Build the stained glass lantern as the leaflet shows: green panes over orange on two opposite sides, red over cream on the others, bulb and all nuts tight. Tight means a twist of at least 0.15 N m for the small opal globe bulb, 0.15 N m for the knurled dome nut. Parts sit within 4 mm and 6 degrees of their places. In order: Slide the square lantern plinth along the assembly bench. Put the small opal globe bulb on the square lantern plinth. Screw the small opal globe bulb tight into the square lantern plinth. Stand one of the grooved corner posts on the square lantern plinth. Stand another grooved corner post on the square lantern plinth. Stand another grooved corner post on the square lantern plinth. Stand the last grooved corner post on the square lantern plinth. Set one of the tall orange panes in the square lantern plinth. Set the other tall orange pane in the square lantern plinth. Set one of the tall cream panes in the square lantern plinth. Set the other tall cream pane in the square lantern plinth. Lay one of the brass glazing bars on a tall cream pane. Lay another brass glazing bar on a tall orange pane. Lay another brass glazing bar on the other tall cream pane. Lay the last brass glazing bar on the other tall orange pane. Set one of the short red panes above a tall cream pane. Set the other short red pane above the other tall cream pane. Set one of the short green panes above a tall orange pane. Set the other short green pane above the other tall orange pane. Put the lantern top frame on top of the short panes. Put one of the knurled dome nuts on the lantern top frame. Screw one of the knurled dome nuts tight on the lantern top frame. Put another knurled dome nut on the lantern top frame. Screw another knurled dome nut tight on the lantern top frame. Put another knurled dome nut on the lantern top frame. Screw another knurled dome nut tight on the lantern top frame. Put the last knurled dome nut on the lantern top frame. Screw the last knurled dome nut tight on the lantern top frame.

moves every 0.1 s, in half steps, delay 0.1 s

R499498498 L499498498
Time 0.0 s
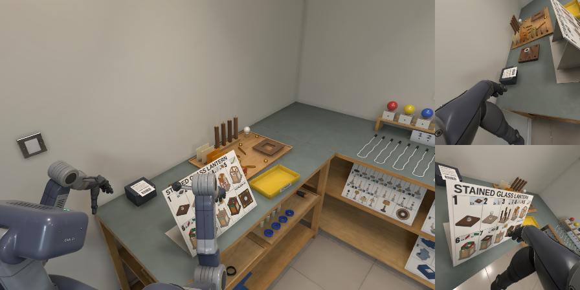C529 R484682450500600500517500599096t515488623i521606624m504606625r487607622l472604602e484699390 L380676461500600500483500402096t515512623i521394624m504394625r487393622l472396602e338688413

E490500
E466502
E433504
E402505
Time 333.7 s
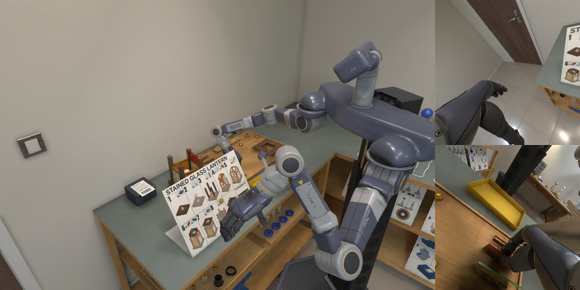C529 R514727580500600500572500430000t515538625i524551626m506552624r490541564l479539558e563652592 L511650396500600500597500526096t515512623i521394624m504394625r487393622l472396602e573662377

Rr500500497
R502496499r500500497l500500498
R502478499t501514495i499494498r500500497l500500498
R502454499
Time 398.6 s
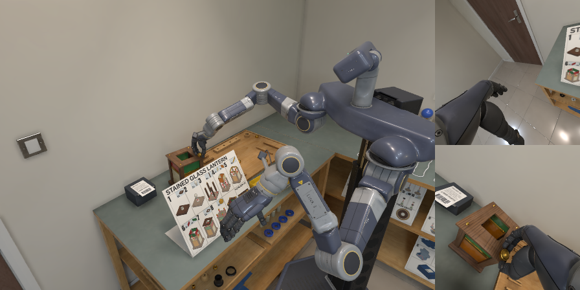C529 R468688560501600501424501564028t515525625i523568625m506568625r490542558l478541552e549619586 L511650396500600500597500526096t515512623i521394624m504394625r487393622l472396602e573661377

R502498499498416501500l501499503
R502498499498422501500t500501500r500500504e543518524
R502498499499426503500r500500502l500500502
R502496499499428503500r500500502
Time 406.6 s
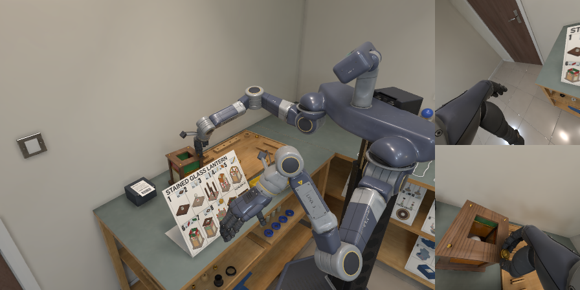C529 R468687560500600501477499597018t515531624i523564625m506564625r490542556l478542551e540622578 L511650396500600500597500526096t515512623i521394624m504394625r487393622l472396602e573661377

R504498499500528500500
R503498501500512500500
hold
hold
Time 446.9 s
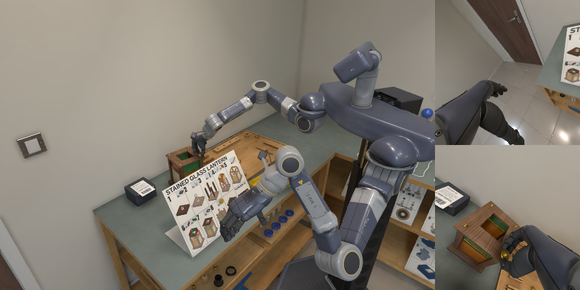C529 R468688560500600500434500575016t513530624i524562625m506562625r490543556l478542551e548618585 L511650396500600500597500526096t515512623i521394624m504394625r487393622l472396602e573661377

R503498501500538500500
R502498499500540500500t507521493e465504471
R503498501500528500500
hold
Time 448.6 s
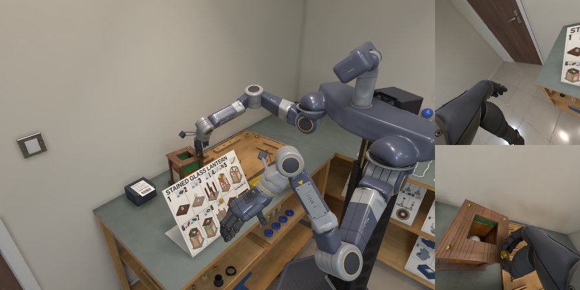C529 R468688560500600500477500597016t513530624i524562625m506562624r490543556l478542551e538620577 L511650396500600500597500526096t515512623i521394624m504394625r487393622l472396602e573661377

R503498501501526502500
R503498501501516502500
R503498501500506500500
hold
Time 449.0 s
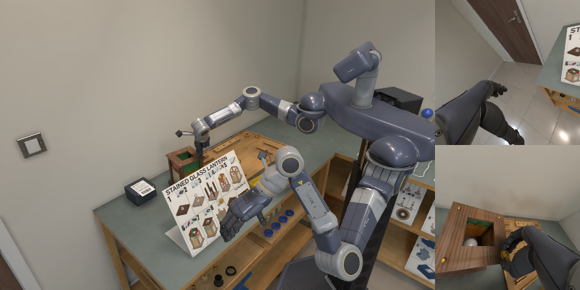C529 R468688559500600500493500600016t512531624i524562625m506562625r490543556l478542551e536621574 L511650396500600500597500526096t515512623i521394624m504394625r487393622l472396602e573661377

Rt511521493m499489495
Rt509516495i498493498m499492497
R503496501t503506499i499498499m500497499
Rt500499500i500501500m501501500
Rt500498500i500502500m501502500
R502494499t500497500i500503500m500504500
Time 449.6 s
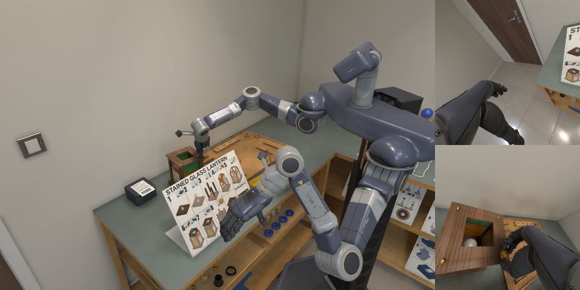C529 R468688560500600500493500600018t512530624i524563625m506562625r490543556l478542551e536621574 L511650396500600500597500526096t515512623i521394624m504394625r487393622l472396602e573661377

R502478499t501497500i500504500m500505500
R502460503t502496500i500504500r500498503l500498504
R506454520500498500500t502498500m500503500l500499503
R512458538t502499500r500498507l501498506
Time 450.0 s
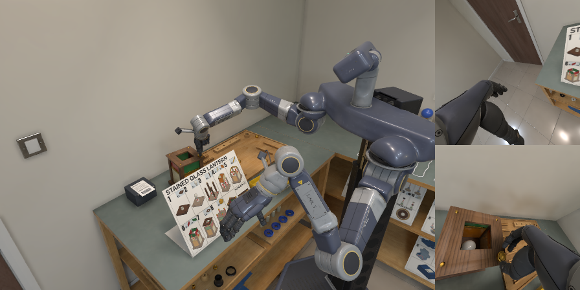C529 R468683560500600500494500600027t513525624i524567625m506567625r490543557l478542551e536619574 L511650396500600500597500526096t515512623i521394624m504394625r487393622l472396602e573661377

R518472565500496500500i499501500r500500504l500500503
R524488591500492500500r500500503l500500503e547506547
R527506610500492500500r500500502l500500502
R528520617500492500500r500500502
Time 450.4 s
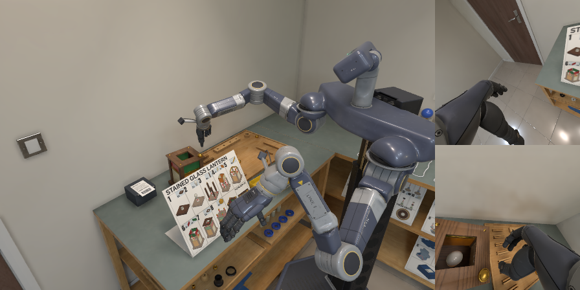C529 R471677574500600500490500600029t515524624i524569625m506569625r490541562l478540557e544617582 L511650396500600500597500526096t515512623i521394624m504394625r487393622l472396602e573661377

R528532617500492500500r500500502e557518541
R529540612500492500500r500500502l501500501e550520534
R524544595501492502500e540524526
R519546577501494502500r500499501e529524517
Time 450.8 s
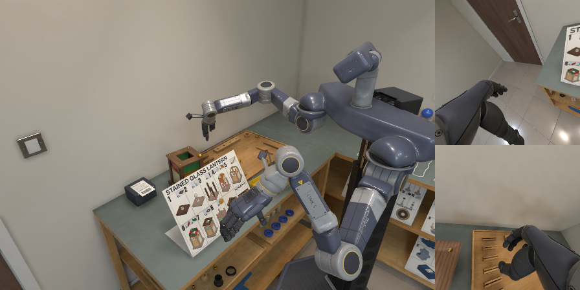C529 R476684600501600500484501599030t515524624i523569625m506569625r490541565l478540558e557621592 L511650396500600500597500526096t515512623i521394624m504394625r487393622l472396602e573661377

R514542549l500499501
R510532525
R504516509
hold
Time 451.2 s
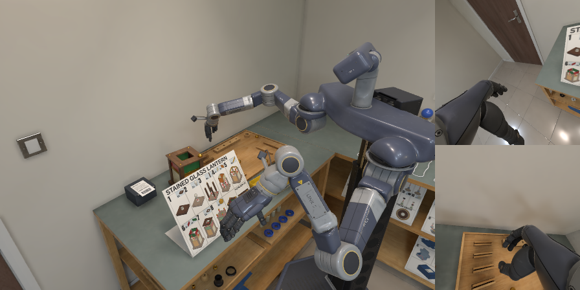C529 R479694612500600500481500598030t515524624i523569625m506569625r490540566l479539560e561626594 L511650396500600500597500526096t515512623i521394624m504394625r487393622l472396602e572662377

hold
R502496496500498500500
hold
hold
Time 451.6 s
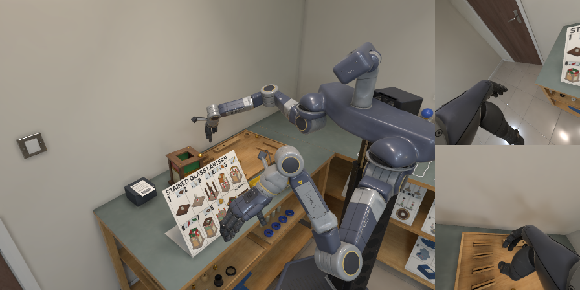C529 R479694612500600500481500598030t515524624i523569625m506569625r490540566l478539560e562626594 L511650396500600500597500526096t515512623i521394624m504394625r487393622l472396602e572662377

hold
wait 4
R502502499 L503504498
R502514499e496518498 L503516498e501516502
R503532498e496534498 L502532499e501532502
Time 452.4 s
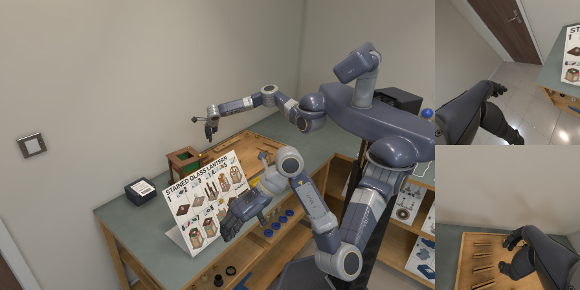C529 R479695612500600500480500598030t515524624i523569625m506569625r490540566l478539560e562626594 L511651396500600500597500526096t515512623i521394624m504394625r487393622l472396602e573662377

R503544498e496544498 L502546499e503544501
R502548499e496546498 L502550499e503548501
R502546499e496546498 L503546498e501546502
R503538498e497544499 L503540498e500542500
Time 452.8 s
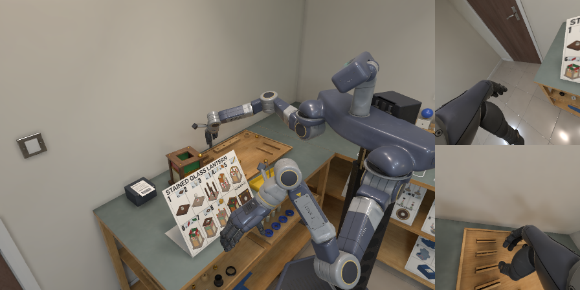C529 R479705612500600500480500598030t515524624i523569625m506569625r490540566l478539560e561635594 L511661396500600500597500526096t515512623i521394624m504394625r487393622l472396602e573671377

R503530498e497538499 L503532498e497534499
R503516498e499526498 L503518498e494520499
hold
hold
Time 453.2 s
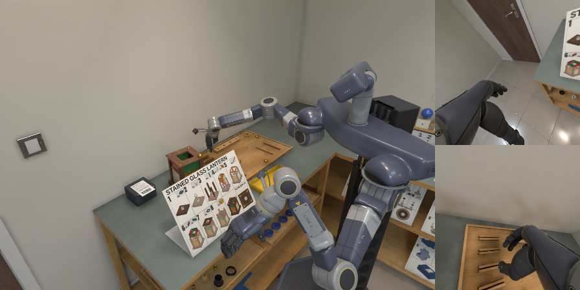C529 R479711612500600500480500598030t515524624i523569625m506569625r490540566l478539560e562643594 L511667396500600500597500526096t515512623i521394624m504394625r487393622l472396602e573678377

hold
hold
R504498502t500499500i500501500m500502500
R511500519500504500500
R522500543501506502500
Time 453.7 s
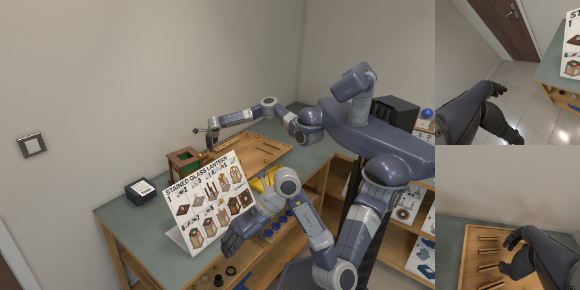C529 R479711612500600500480500598030t515524624i523569625m506569625r490540566l478539560e562643595 L511667396500600500597500526096t515512623i521394624m504394625r487393622l472396602e573678377

R538500566501508502500
R551502584500512500500e532500512
R562502596500514500500
R569502600500516500500
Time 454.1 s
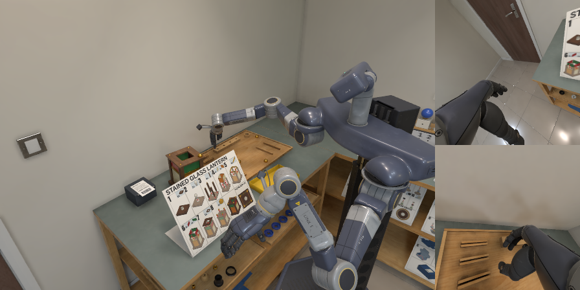C529 R486712626500600500487500599032t515523624i523570625m506571625r490540566l478539560e567644597 L511667396500600500597500526096t515512623i521394624m504394625r487393622l472396602e573678377

R576504599500516500500
R582506597501514502500e540508511
R587504593503514501500e540502509
R590504588502514499500e536506507
